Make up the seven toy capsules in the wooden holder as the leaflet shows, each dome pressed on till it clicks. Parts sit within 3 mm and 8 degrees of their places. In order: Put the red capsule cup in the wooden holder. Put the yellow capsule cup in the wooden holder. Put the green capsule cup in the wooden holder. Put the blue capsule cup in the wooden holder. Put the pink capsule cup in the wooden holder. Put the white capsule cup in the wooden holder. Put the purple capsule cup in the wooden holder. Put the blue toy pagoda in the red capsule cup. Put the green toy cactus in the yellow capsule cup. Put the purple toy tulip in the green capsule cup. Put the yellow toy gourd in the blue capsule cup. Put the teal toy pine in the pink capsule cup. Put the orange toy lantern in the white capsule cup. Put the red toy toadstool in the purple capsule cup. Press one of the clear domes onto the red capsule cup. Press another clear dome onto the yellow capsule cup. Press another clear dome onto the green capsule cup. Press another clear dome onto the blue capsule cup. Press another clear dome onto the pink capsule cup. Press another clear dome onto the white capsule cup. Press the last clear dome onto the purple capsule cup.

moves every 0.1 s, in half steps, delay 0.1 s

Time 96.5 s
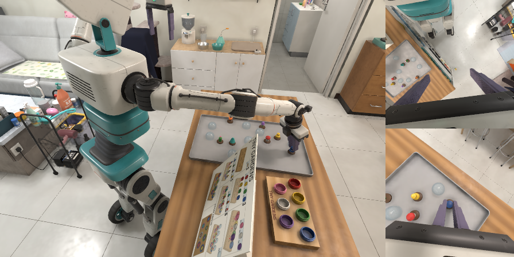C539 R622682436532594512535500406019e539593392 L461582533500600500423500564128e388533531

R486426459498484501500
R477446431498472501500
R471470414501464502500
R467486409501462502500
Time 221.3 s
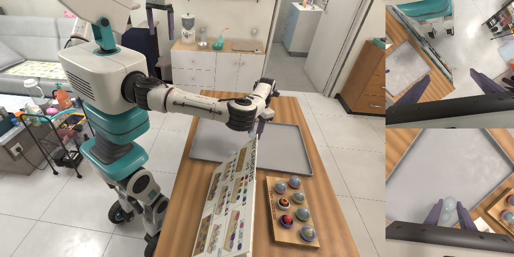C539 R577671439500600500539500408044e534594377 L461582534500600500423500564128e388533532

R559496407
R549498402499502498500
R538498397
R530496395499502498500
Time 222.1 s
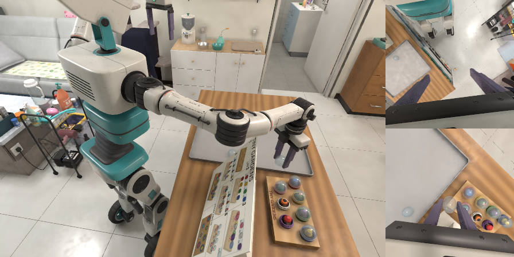C539 R591669393500600501535501406044e524592359 L461582533500600500423500564128e388533532

R489496391498502501500e463504457 Le502500499
R484498391498502501500
R481508400
R480518413500502500500
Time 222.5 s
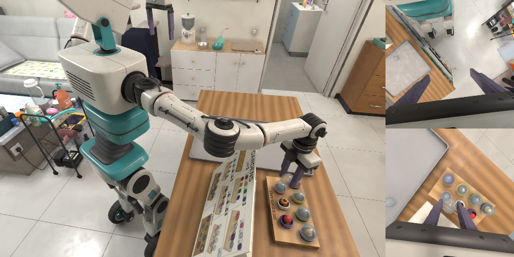C539 R588669370500600500534500406044e515593350 L461582533500600500423500564128e388533532

R486528442
R494532473
R497522492
hold
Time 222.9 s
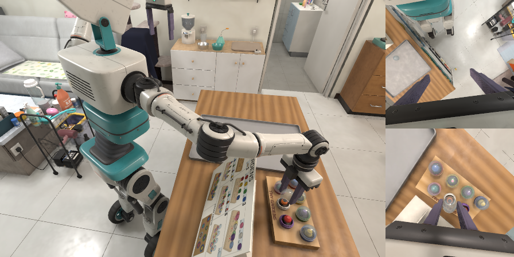C539 R586675362500600500534500406044e513593348 L461582533500600500423500564128e388533532

hold
hold
hold
R500512500
R500524500
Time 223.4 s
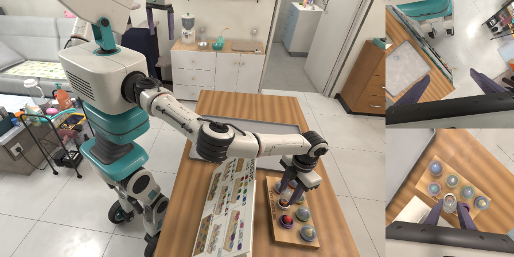C539 R586675362500600500534500406044e513593348 L461582533500600500423500564128e388533532

R502530499
R502530499
R500526500
R500520500
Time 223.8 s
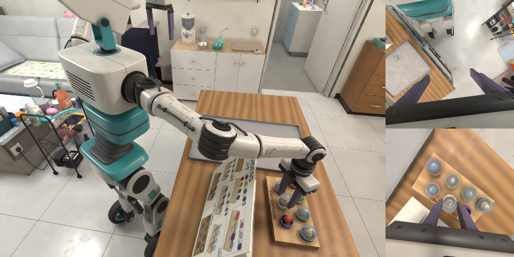C539 R586682362500600500534500406046e515593350 L461582533500600500423500564128e388533532

R500516500
R500514500
R500514500
R500516500497500499500
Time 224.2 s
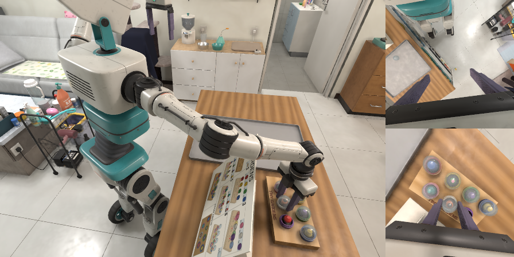C539 R586685362500600501533501406048e516593351 L461582533500600500423500564128e388533532

R500520500
R500526500
R500530500
R500532500
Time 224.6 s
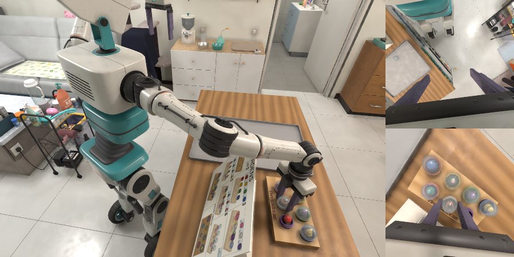C539 R586686362501600500533499406048e516593351 L460582534500600500423500564128e388533532

hold
hold
hold
R499516498
R499504498501500502511
